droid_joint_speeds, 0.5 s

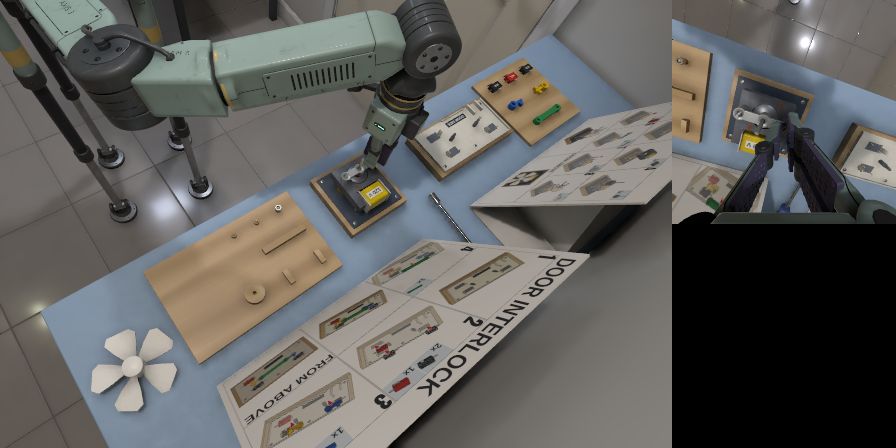R joints -7 102 -80 68 -82 103 -134, 689 405 85, 0 0 -100, -51 86 0, 6. Torso joints 591. Camera 979 96 642, -32 31 -90, 42 89 16

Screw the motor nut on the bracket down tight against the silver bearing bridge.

[0.01, 0.04, -0.06, 0.01, 0.05, -0.04, 1.38, 1.00, 0.000]
